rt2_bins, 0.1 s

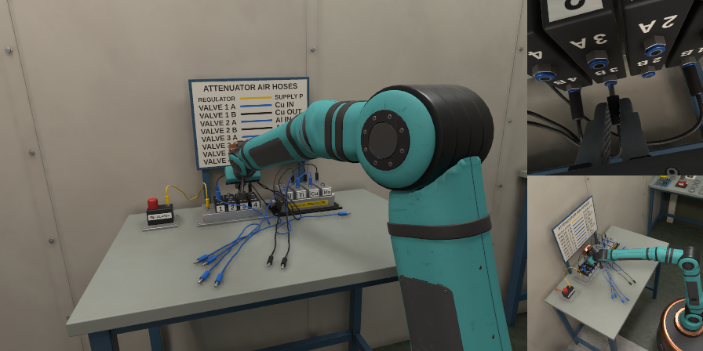R 929 105 102, 82 -5 -57, 6 100 0, 11. Camera -80 308 380, 93 -27 -24, -29 -96 -4

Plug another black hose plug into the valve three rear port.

0 128 128 124 128 128 128 255
